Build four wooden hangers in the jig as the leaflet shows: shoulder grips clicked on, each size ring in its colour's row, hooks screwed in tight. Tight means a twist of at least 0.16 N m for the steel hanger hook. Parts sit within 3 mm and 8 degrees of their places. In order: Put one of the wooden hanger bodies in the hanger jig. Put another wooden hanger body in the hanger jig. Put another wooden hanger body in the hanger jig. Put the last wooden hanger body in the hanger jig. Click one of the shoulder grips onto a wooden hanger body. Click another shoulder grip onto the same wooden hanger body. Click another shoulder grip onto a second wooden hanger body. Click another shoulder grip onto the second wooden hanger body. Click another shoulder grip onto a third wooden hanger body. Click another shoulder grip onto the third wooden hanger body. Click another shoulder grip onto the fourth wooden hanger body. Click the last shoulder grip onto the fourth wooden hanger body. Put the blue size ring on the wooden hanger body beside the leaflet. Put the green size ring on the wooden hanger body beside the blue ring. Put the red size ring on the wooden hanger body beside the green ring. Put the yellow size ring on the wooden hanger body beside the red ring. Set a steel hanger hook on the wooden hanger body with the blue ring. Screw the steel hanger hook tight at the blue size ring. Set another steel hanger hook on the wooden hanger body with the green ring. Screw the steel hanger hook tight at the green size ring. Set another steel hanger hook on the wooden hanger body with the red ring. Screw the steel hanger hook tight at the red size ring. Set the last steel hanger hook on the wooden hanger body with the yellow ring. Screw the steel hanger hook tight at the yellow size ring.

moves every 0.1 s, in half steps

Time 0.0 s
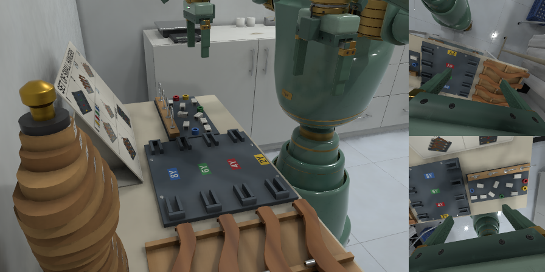C529 R493558476500600500467500594110e495503548 L551555397500600499533499406110e614528376

hold
R503492501 L501492502
R503478501e512470501 L503478501e503478503
R503460501e520446500 L503462501e506460504
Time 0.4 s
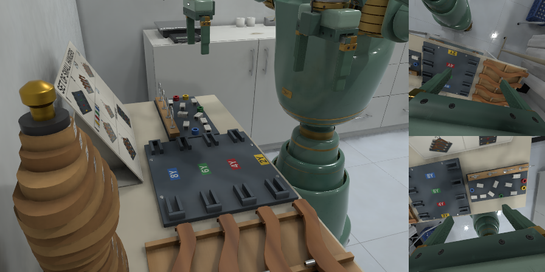C529 R493555476500600500467500594110e496500548 L551551397500600499533499406110e614526376

R503448503499500503500e522440499 L503450503499500503500e506450504
R503450501e518448501 L503450503e502454504
R498456501e517452499 L500454500500500500500e502454504
R498464501e514458498 L497462499e502458504
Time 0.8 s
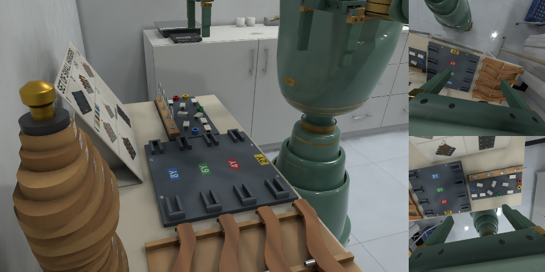C529 R493544476499600500467500594110e501488548 L551541397499600499533499406110e615515377

R500470500e512464497 L498468501e501462502
R500482500499500498500e507472497 L500482500e503468503
Le503482503
L500500500500500500500
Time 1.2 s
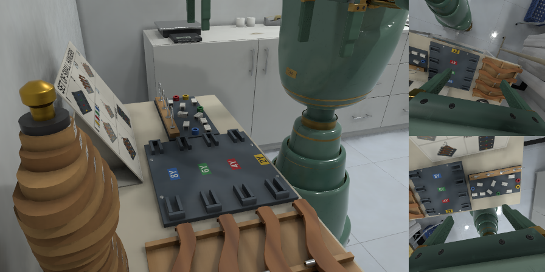C529 R493541476500600499467501594110e502482548 L551538397500600499533499405110e616509377

hold
hold
hold
L498506510500508500460
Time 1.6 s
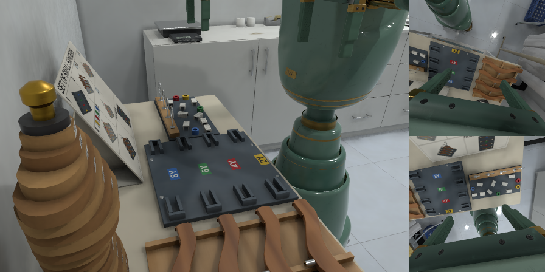C529 R493541476500600499467501594110e502482548 L551538397499600499532499405110e615509377

L493516519500518500460
L486528531500530500460
L478540543500540500478
L473554556500552500500
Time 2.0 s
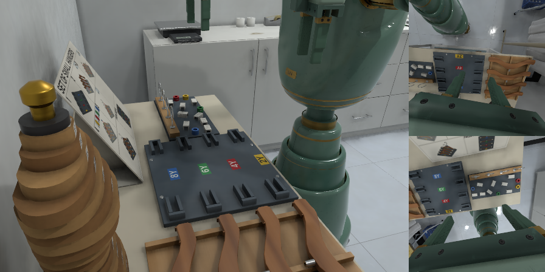C529 R493541476500600499467501595110e502482548 L547544403500600499511499401052e611511377

L470562564500562500500
L467564568500566500500
L468564570500566500500
L467564568501564502500
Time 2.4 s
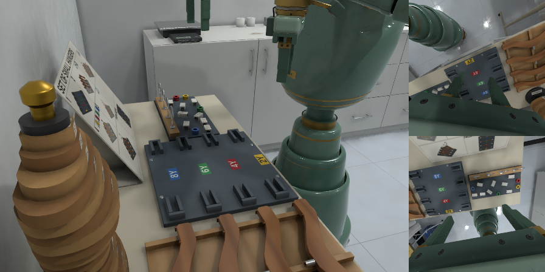C529 R493541476500600499467501595110e502482548 L539560420500600499457499410052e598518378

L467564568501564502500
L467564568500566500500
L467566568500566500500e437570536
L466566569501566502500
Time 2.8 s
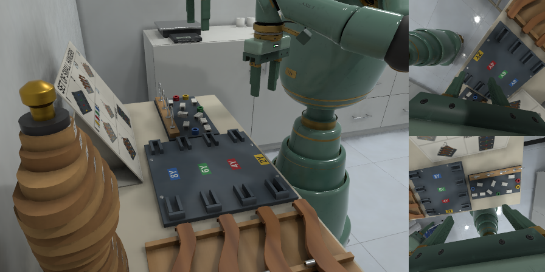C529 R493541476500600499467501595110e502481548 L532575435501600499419500441052e583531384

L467564566501564502500
L470558560501556502500
L476546548501546502500
L483532534501534502500
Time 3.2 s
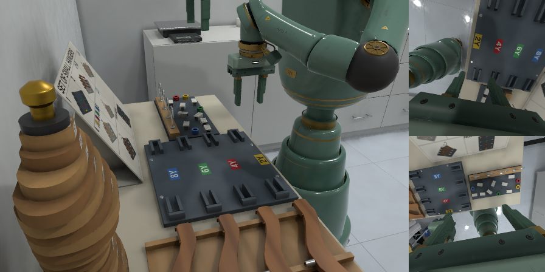C529 R493541476500600499467501595110e502481548 L526587447500600500403500478052e574545394

L490520522500522500500
L496510511
L499502503
L500500500501500502500
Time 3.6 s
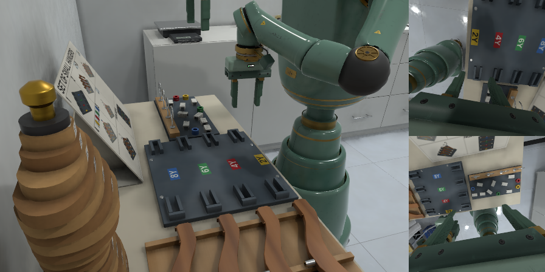C529 R493541476500600499467501594110e502481548 L525589449500600500401500484052e572548396

hold
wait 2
R502500499
R505502497498504496500
R510504493494508492500
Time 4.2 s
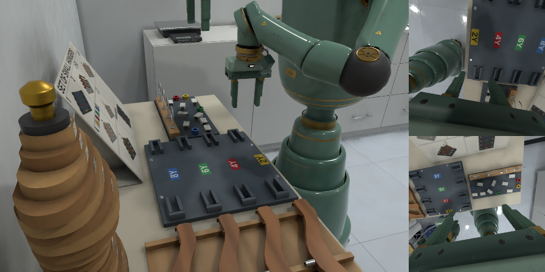C529 R493541476501600499468502595110e502482548 L525589449500600500401500484052e572548396

R513506490490514487500e494508511
R518506487485520483500e493506514
R523504483484524479500e491508515
R528504479481530473500e490512520
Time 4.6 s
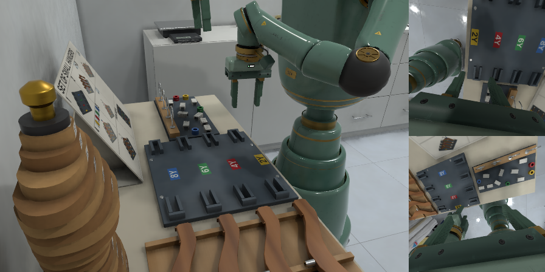C529 R497543472513598488483514598110e501484550 L525589449500600500401500484052e572548396

R532502474478536466500e487516524 L501498502
R532494470477542460500e486520526
R531486466476550454500e486522531
R525478464478558446500e485524535
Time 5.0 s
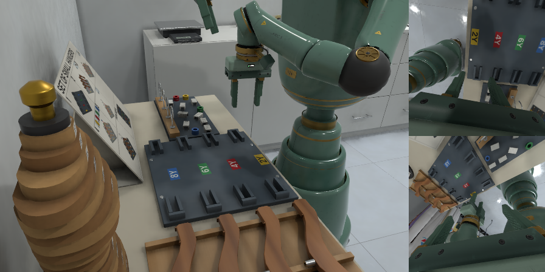C529 R503542466530590468515529595110e498488556 L525589449500600500401500484052e572548396

R518468463479564439500e485526540
R508458461481568430500e486530542
R493450461481572421500e486532542
R478446462485576415500e488534541
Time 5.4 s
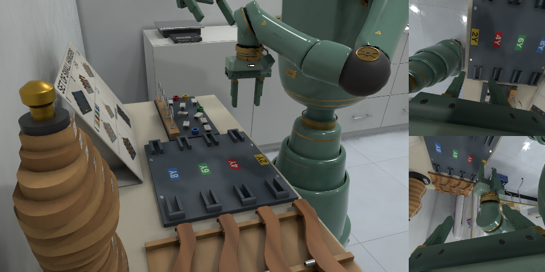C529 R505533457544559432576515563110e495493564 L525589449500600500401500484052e572548396

R470444463485574410500e490534535
R465444461485568410500e492534526
R465446457487562409500e493532510
R468456455489558410500e495530498
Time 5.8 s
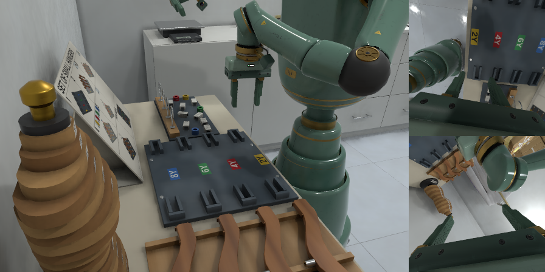C529 R498521448530524408589458518110e494499569 L525589449500600500401500484052e572548396

R466472460494556410500e496528495
R464492470499554412500
R464518479506554412500
R467538491513552413500e497534488
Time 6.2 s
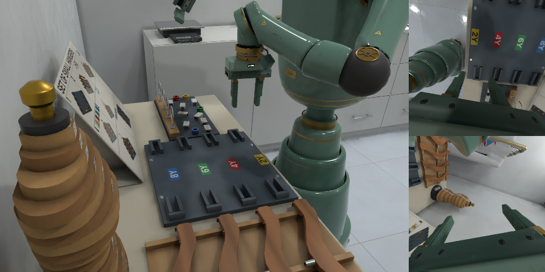C529 R490519441505512401551415492110e493505567 L525589449500600500401500484052e572548396

R471560504520552414500
R472578521527554415500e498524492
R476586538532556421500e499516498
R481592555537556428500e500508500
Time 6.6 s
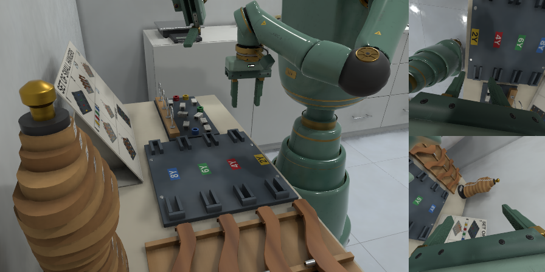C529 R483536445477539411472409468110e492510566 L525589449500600500401500484052e572548396

R490590569539552436500e500504504
R504588580541550441500e500504504
R517578585544546447500e500504504
R526564585543540454500e500502504
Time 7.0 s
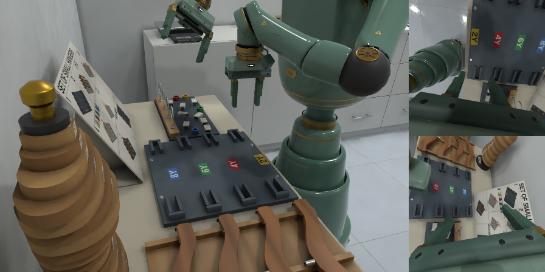C529 R483555462474574438424444467110e492512568 L525589449500600500401500484052e572548396

R533554586543536460500e500502500
R537544584541532466500e500502500
R538532577538526472500e500500500
R535524572537520476500e500500500
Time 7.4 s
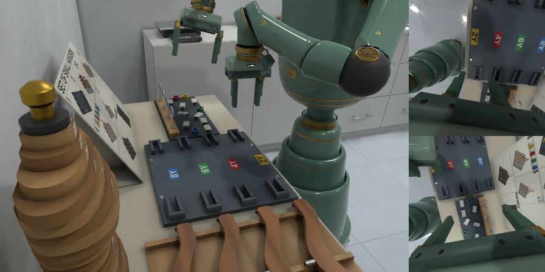C529 R491565480485593468406477476110e492513570 L525589449500600500401500484052e572548396

R533516566533516480500e500500500
R529510557530512484500e500500500
R524504548525510488500e500500496
R520502539520508491500e500500500
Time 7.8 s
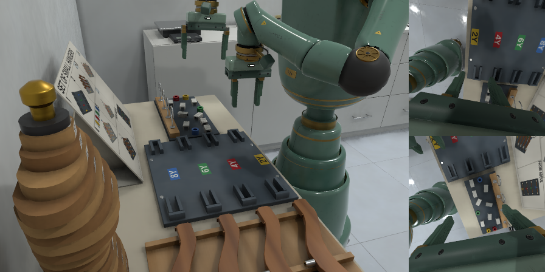C529 R497568492495599488402493482110e492513570 L525589449500600500401500484052e572548396

R517500532516504492500e500502500
R511498524513502494500e500500496
R507500515507502497500e500500500
R503500505504502498500
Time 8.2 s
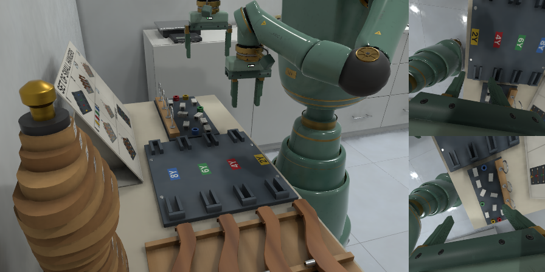C529 R500568498500600499401500485110e492514571 L525589449500600500401500484052e572548396

hold
hold
hold
B501502501
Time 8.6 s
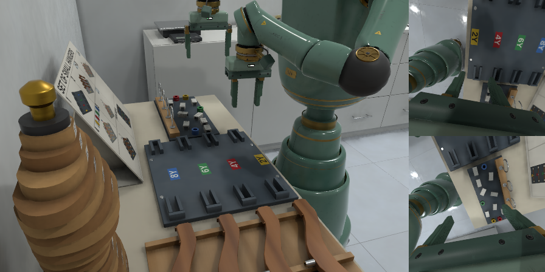C529 R500568498500600500401500485110e492514570 L525589449500600500401500484052e572548396

B505509503
B509519507
B513528510
L502502495500500500500 B518535513
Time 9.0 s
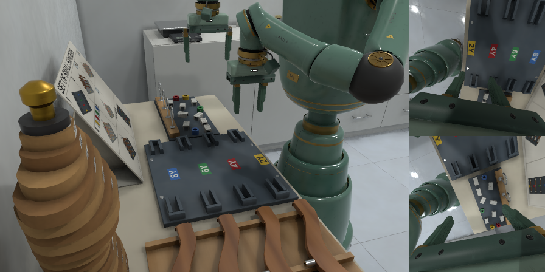C529 R500568485500600499401500483110e490514560 L526589437500600500402500482052e574548387

L501500497 B521541515
B522544517
B522546517
R503498501 B522546517
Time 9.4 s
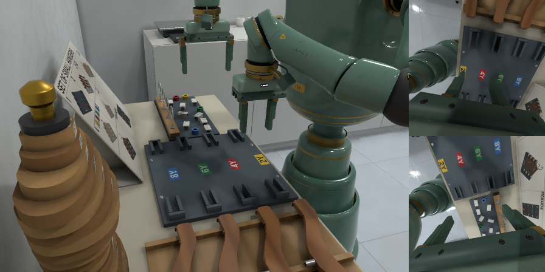C529 R499568458500600500402500478110e486514533 L527589411500600500403500477052e578548364

B521543516
B519538514
B515529511
B510521508
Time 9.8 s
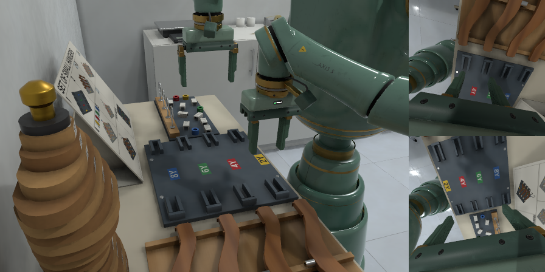C529 R499568437500600500403500474110e483513509 L530589391500600500404500473052e582548345

B505512504
hold
hold
hold
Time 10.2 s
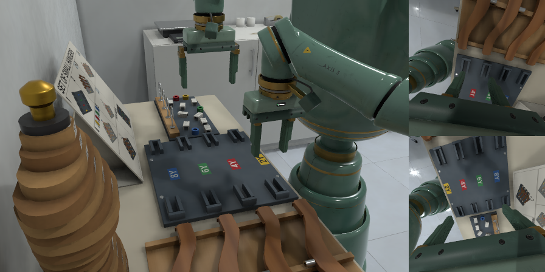C529 R500568435500600500404500474110e483513505 L530589389500600500404500473052e583548342

hold
hold
hold
hold
